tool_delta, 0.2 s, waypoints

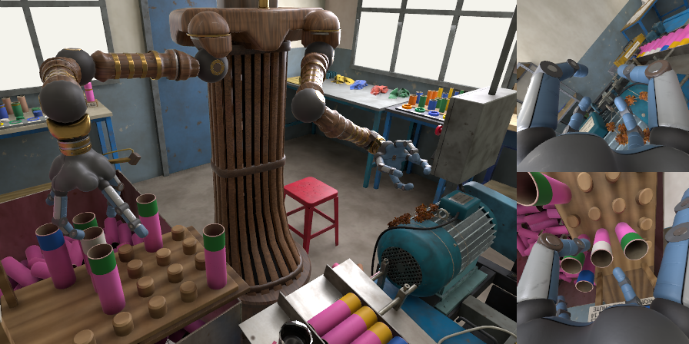R -374 465 653, 1 100 0, -43 1 -90, 69, tips 0 -44 178, 144 0 160, 0 45 179, -146 0 157. L 515 513 1012, 20 0 -98, -98 0 -20, 79, tips 0 50 179, 49 0 179, 0 -49 179, -49 0 179. Base. Camera 1598, 0 45 89, 100 -1 0

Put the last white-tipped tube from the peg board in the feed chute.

R486509510499499500501t500500500i503500498m500500500r500500500 L500499500500500500499i501500501m500500500r500500500 B501500500
